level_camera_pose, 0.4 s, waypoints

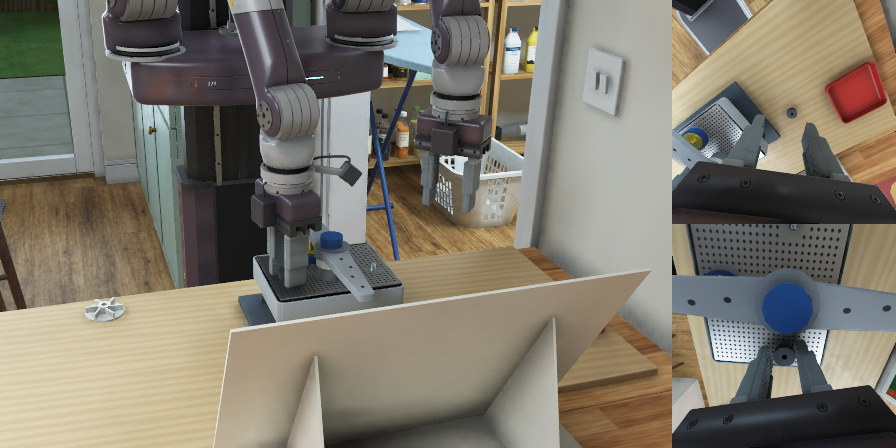R -56 526 1036, -1 100 1, 54 1 -84, 32. L 170 454 1132, 0 100 -1, 89 -1 -45, 48. Base. Camera 1519, 1 40 92, 100 -2 0
R486631509499600501554501416032 L542614533500600499589499455048 B500500500

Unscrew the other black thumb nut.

R486632509500600501467500406032
